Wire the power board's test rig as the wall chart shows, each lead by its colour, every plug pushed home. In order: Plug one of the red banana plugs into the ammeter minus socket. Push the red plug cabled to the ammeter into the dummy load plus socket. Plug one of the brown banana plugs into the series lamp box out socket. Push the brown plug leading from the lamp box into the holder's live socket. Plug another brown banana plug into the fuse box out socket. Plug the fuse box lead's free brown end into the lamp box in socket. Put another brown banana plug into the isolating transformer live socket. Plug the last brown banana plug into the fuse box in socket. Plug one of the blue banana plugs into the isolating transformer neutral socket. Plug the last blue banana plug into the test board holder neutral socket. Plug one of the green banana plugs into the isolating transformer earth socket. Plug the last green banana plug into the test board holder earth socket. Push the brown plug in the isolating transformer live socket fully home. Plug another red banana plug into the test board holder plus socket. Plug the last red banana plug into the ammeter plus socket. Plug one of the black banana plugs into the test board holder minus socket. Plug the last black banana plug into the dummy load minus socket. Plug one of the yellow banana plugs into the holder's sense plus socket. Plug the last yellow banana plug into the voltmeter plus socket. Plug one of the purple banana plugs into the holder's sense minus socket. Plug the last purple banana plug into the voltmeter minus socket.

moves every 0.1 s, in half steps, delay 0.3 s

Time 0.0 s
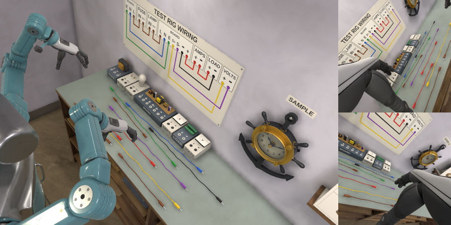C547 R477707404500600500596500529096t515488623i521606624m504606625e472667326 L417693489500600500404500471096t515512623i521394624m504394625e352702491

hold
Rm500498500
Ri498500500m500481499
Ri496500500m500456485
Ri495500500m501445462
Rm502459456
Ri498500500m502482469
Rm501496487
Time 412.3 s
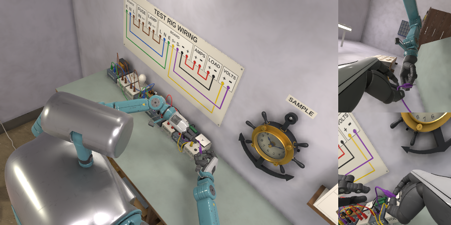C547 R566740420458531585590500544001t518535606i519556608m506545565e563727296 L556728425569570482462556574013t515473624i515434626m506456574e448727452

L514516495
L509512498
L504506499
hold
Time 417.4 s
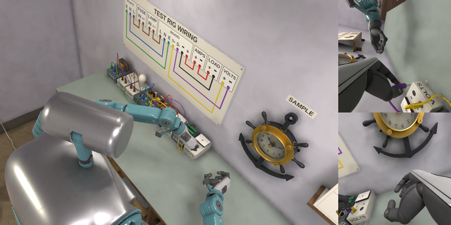C547 R581750400476550583596500528013t517527606i517567608m506544574e563720281 L562753437543583536434501575001t515466624i516445626m506455563e458720452

L514508512
L507502506
L501500502
hold
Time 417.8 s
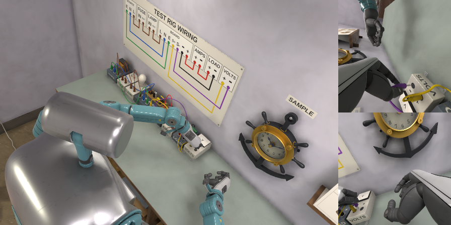C547 R581750400476550583596500528013t517527606i517567608m506544574e563720281 L568757442542583537434500575001t515466624i516445626m506455563e463719449

hold
L500506502497500497500t503486496
L500510502493498496500
L500512502493498496500
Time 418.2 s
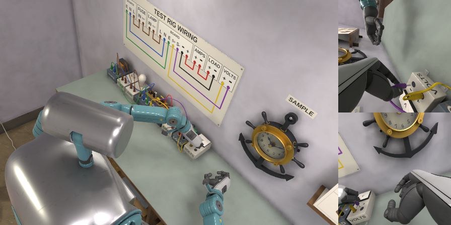C547 R581750400476550583596500528013t517527606i517567608m506544574e563720281 L569757442543583537434500575001t515466624i516445626m506455563e464719449

L498514501495500497500
L498514501
L500512500
L500508500t500487496i502514495
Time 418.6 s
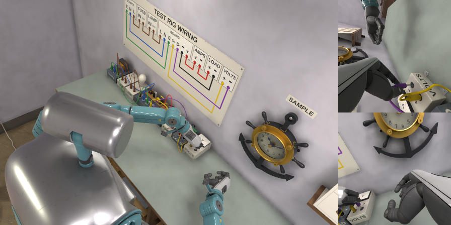C547 R581750400476550583596500528013t517527606i517567608m506544574e563720281 L569759443544583534434505575001t516465624i516445626m506455563e463720448

L500508500
hold
hold
L500504500500500500500
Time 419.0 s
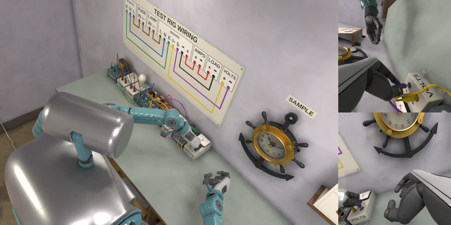C547 R581750400476550583596500528013t517527606i517567608m506544574e563720281 L569761443545583533434506575001t515465624i516444626m506455563e462721448

hold
Lt502484495i503517493
L498504500500500498500t504477491i505524489
Lt504476490i505525488
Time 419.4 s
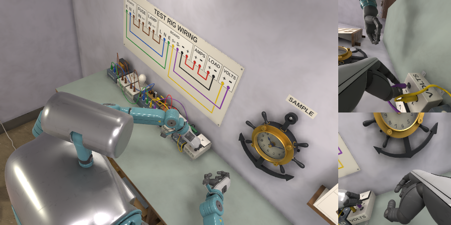C547 R581750400476550583596500528013t517527606i517567608m506544574e563720281 L569761443545583533434506575001t514465624i516444626m506455563e462722448

L498504501500500498500
Li505525488
L500508502
L498512501
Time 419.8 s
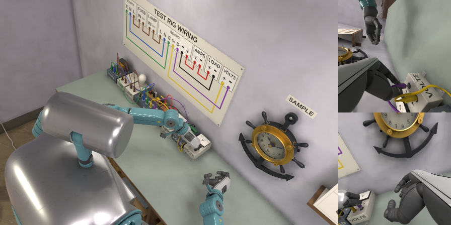C547 R581750400476550583596500528013t517527606i517567608m506544574e563720281 L569761443546582533434507575000t514464624i516445626m506455563e461722448

L496518501
L495522503
L497522503
L495526505
